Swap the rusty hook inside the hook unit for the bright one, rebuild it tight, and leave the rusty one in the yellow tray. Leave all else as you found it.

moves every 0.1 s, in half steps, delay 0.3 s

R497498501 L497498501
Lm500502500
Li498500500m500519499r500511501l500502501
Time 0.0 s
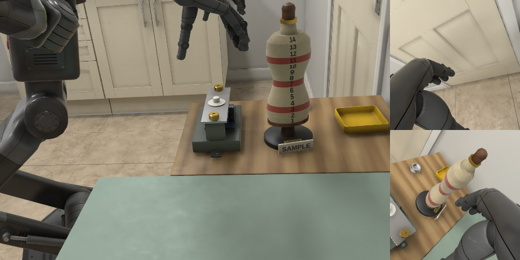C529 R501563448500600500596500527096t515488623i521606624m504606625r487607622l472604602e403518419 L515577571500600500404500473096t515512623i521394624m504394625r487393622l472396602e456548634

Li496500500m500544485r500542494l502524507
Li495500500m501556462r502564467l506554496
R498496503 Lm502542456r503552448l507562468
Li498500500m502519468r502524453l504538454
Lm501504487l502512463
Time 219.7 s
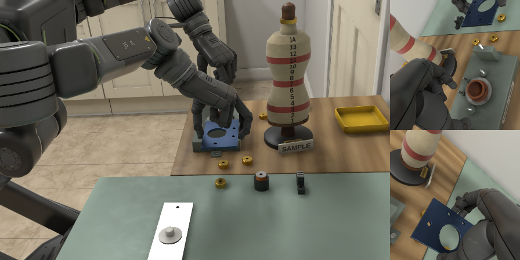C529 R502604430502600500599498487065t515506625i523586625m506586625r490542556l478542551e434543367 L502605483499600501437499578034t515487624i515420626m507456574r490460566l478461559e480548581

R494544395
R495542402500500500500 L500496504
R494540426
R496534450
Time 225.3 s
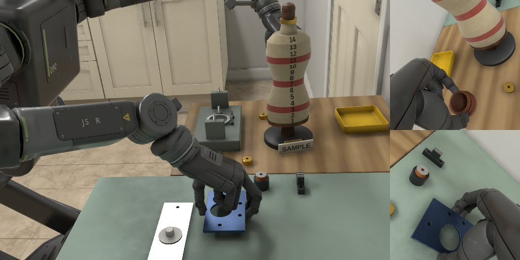C529 R501621398502600500599498487065t515506625i523586625m506586625r490543556l478542551e412551359 L546599506500600500446500584020t515478624i516431625m507455563r490457556l478458551e481552585

R500496512498492499500 L472498523499492502500 B509509484
R500496512498492499500 L471496524500492500500e482490533 B510510483
R499496513500492500500 L468496525500492500500t502485497e482490533 B511511481
R499494516500492500500 L468496529500492500500e481490535 B511511480
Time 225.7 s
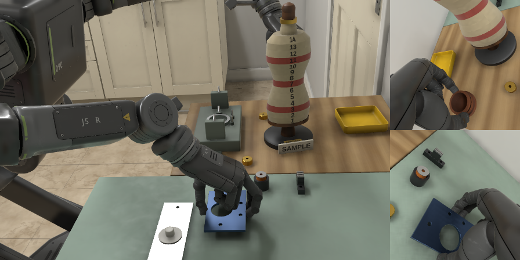C529 R501621399502600500599498487065t515506625i523586625m506586625r490543556l478542551e411551361 L546599506500600500446500584020t515478624i516431625m507455563r490457556l478458551e486551589

R500496514500492500500 L466500528499492502500 B512512480
R500496514500490500500 L465498530500490500500 B512512480
R502496515500490500500 L466496528500490500500 B513512479
R500496514500490500500 L466498528500492500500 B512512479
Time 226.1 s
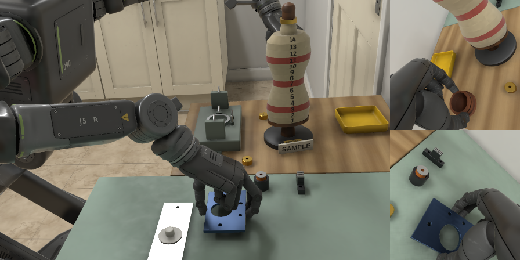C529 R501621398502600500599498487065t515506625i523586625m506586625r490543556l478542551e409552364 L546599506500600500446500584020t516478624i516431625m507455563r490457556l478458551e493550594

R499496513500492500500 L466498528500492500500 B512512479
R498496515500492500500 L466498528500492500500 B512512480
R500496514501492498500 L467496527500492500500 B512511480
R500496514500492500500 L471498524499492502500 B511511482
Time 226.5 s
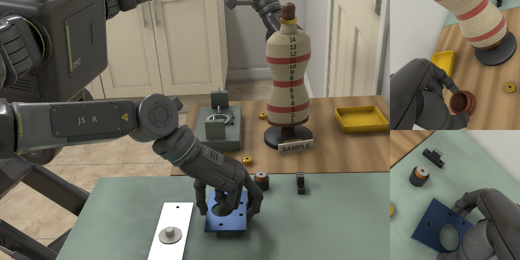C529 R501621398502600500599498487065t515506625i523586625m506586625r490543556l478542551e408551367 L546599506500600500446500584020t516478624i516431625m507455563r490457556l478458551e500549598

R500498512500492500500 L474498524499492502500 B510510483
R498496511500492500500 L473496521500492500500 B509509484
R499496509 L476496520500494500500 B508508486
R499496509500496500500 L478498517500496500500 B507507488
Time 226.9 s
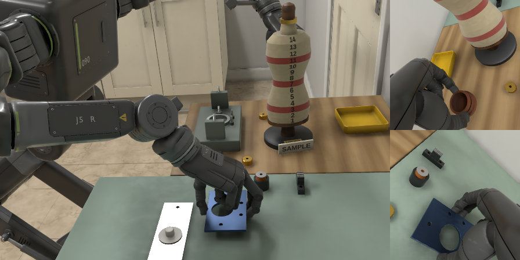C529 R501621399502600500599498487065t515506625i523586625m506586625r490543556l478542551e407551370 L547599506500600500446500584020t516478624i516431625m507455563r490457556l478458551e508550602

R499496509500496500500 L482498514500496500500 B506506490
R500496507500496500500 L485498512e493490507 B505505492
L488496509e495492504 B504504494
R499496502500498500500 L494496506500498500500 B502502496
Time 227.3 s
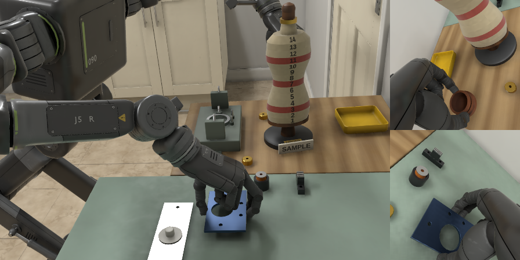C529 R501621399502600500599498486065t515506625i523586625m506586625r490543556l478542551e406551371 L546599507500600500446501584020t516478624i516431625m507455563r490457556l478458551e512550603

hold
L497498501
R497496501
hold
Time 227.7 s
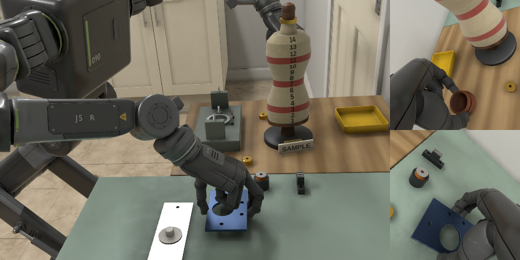C529 R502621399502600500599498487065t515506625i523586625m506586625r490543556l478542551e406551372 L547599507500600500446500584020t516478624i516431625m507455563r490457556l478458551e514549604

hold
L514502490500502500500
L532504475500504500500
L559510454500506500500
